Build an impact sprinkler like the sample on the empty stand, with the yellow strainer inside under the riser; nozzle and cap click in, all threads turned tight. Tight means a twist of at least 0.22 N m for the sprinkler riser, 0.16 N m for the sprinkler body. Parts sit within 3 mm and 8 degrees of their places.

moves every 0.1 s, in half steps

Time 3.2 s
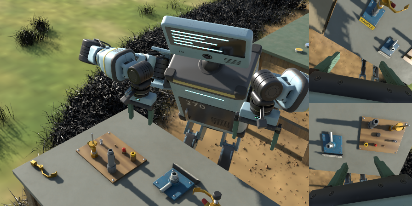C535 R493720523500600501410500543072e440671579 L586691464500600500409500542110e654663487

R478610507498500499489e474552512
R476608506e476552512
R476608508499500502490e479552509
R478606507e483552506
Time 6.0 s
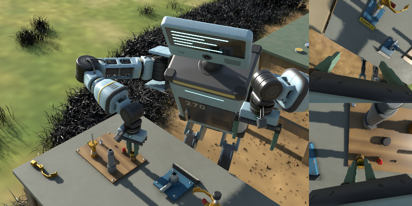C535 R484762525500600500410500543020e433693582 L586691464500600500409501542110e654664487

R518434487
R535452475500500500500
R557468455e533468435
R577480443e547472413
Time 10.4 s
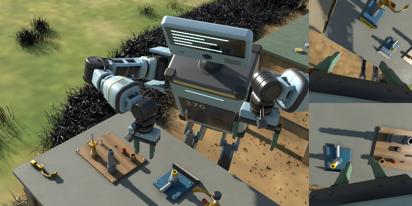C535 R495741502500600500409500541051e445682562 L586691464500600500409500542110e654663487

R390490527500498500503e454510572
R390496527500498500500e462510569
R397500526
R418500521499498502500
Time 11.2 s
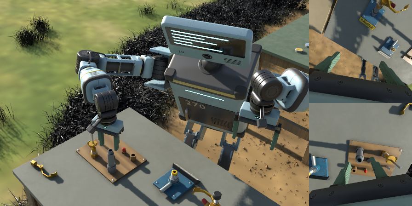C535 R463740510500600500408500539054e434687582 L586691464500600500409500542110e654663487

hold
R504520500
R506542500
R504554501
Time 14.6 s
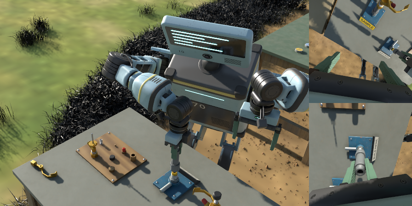C535 R528735494500600501550500587024e470669545 L586691464500600500409501542110e654663487

hold
R498500499
hold
R501508498
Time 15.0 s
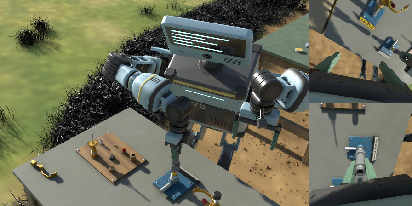C535 R527735494500600500550500587024e470669545 L586691464500600500409501542110e654663487

R499518497
R499522497
R500520500
R500520500500488500500
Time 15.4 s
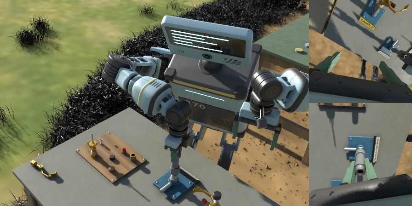C535 R527739493500600500549500587024e470671544 L586691464500600500409501542110e654663487

R500518500500472500500
R500512500500442500500
R499506502500414500500e490518498
R499504502500400500500
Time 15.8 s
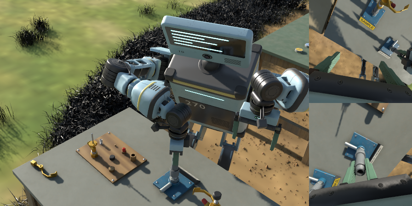C535 R527742494500600500501500600024e468675543 L586691464500600500409500542110e654663487

R500504500500398500500
R500504500500396500500e496520494
R499504502499394502500
R499504502499394502500
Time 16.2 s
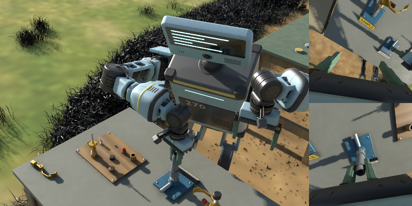C535 R527743494500600500429500571024e467679542 L586691464500600500409500542110e654663487

R497506501500400500500
R500510500500436500500
R500512500500476500500
R502508501
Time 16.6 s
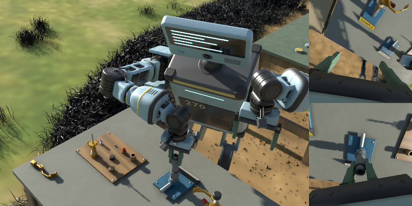C535 R527745494500600500408500538024e466684541 L586691465500600500409501542110e654663487

R500504500500500500500e502494501
hold
hold
R501504498500548500500
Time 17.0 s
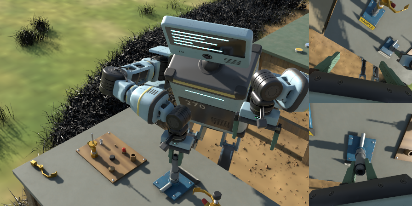C535 R527745494500600500409500542024e466683541 L586691464500600500409501542110e654663487

R501504498500594500500
R501504498501610498500e505480504
R501504498499612497500
R501504498498614499500
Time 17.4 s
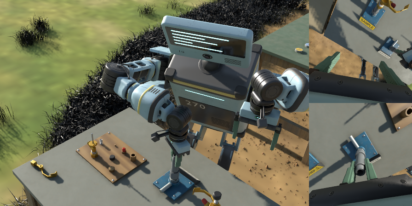C535 R528745494499600500468499595024e467679541 L586691464500600500409500542110e654663487

R501504498499612497500
R499504497499612497500e507478505
R499504497498614499500
R499504497498614499500
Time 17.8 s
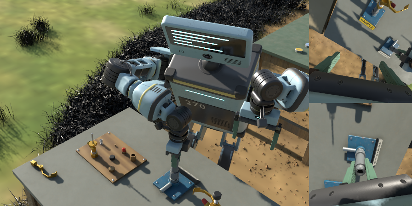C535 R528745493499600501549499587024e469675542 L586691465500600500409500542110e654663487

R499504497498612499500e508476507
R499504497498612499500
R498504499498612499500
R498504499498612499500e514468509
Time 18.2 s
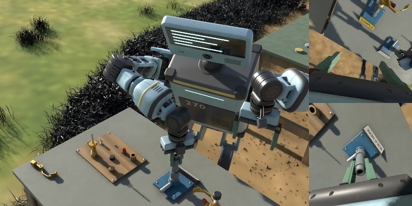C535 R527745493500600501597500522024e471670543 L586691464500600500409500542110e654663487

R498504499498612499500
R500504500497612501500
R500504500497612501500
R499504502497612501500
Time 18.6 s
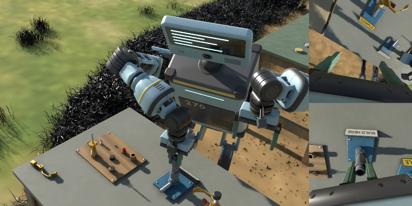C535 R527745493500600501582500443024e475663545 L586691464500600500409501542110e654663487

R499504502497612501500e526464512
R501504503497612501500
R501504503499612502500
R501504503499612502500
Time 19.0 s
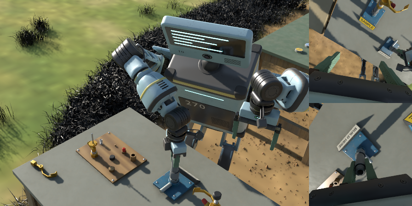C535 R526745494500600501513501401024e480657547 L586691464500600500409501542110e654663487

R501504503499604502500
R502504501499566502500
R502504501
hold
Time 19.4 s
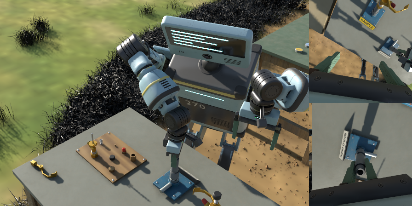C535 R526745494500600500474500404024e485653548 L586691464500600500409501542110e654663487

hold
R502504501499500502513
hold
hold
hold
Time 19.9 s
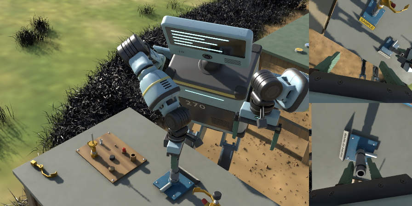C535 R527746494500600500474500404037e485653548 L586691464500600500409500542110e654663487

R502500501500476500500e482514496
R502500501500434500500e444554484
R501500498500406500500e432570481
R497502497500400500500
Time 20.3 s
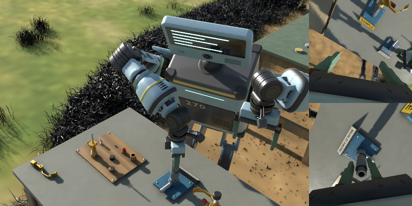C535 R527745494500600500516500401037e476662545 L586691464500600500409500542110e654663487

R499500497500398500500
R502500501500396500500
R500500500499396502500
R498502499499396502500
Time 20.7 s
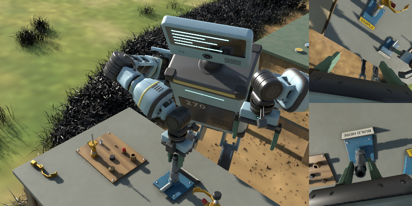C535 R527745494500600500581500441037e471669543 L586691464500600500409500542110e654663487

R500500500500396500500
R500500500500396500500
R500500500500398500500e491520497
R500500500500398500500
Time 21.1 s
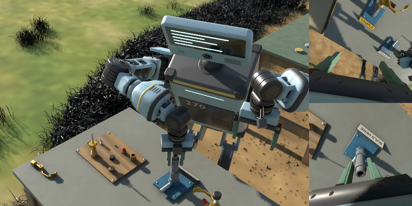C535 R527746494500600500599500515037e469675542 L586691464500600500409500542110e654663487

R500500500500396500500
R500502500499396502500e493518497
R500500500499396502500
R500500500502396501500
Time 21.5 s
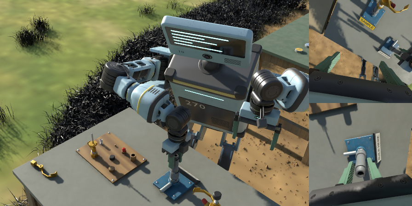C535 R527745494500600500559500581037e467679542 L586691464500600500409500542110e654663487

R500500500502396501500
R500500500500396500500e497514497
R500500500500396500500
R500502500500396500500
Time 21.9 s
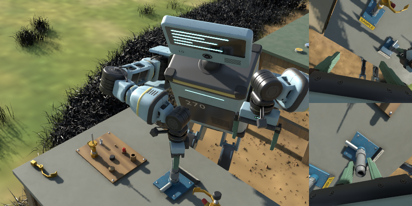C535 R527745494500600500485500599037e466683541 L586691464500600500409501542110e654663487

R500502500500420500463
R500500500500462500500
hold
hold
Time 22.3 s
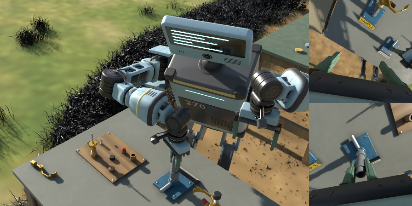C535 R527746494500600500450500587024e465685541 L586691464500600500409501542110e654663487

hold
R500500500500500500500
R500500500500524500500
R500500500500570500500e506482502
R500500500500600500500
